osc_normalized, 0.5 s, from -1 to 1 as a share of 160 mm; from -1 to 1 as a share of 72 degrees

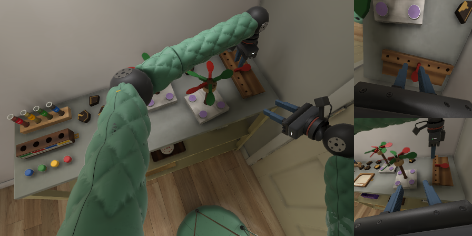R 571 -139 1102, 72 51 -47, 58 -81 0, 47. L 856 -91 1002, -2 4 -100, 95 31 -1, 25. Base. Camera 280 160 1696, 41 4 -91, -2 -100 -5

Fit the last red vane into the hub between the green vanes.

[0.000, -0.003, -0.001, 0.000, 0.000, 0.000, 0.15, 0.211, -0.143, -0.453, 0.005, 0.001, -0.005, 0.54, 0.000, 0.000, 0.000]
